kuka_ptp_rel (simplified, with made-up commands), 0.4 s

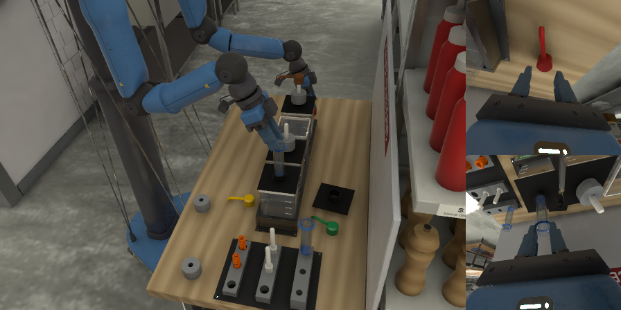R joints 8 -2 123 3 -96 -7, 487 -263 276, 43 -1 -91, 1 100 0, 27. L joints 6 4 78 1 -61 -1, 523 258 55, 34 3 -94, -8 100 0, 46. Torso joints 826. Base. Camera 656 -1042 920, -26 71 -65, 96 26 -10

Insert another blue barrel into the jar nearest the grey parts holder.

R: PTP_REL {A1 -0.04, A2 -3.18, A3 -8.59, A4 -0.02, A5 11.74, A6 -0.61}
R: GRIP(12.5)
L: PTP_REL {A1 0.01, A2 0.04, A3 -0.07, A4 0.01, A5 0.02, A6 -0.01}
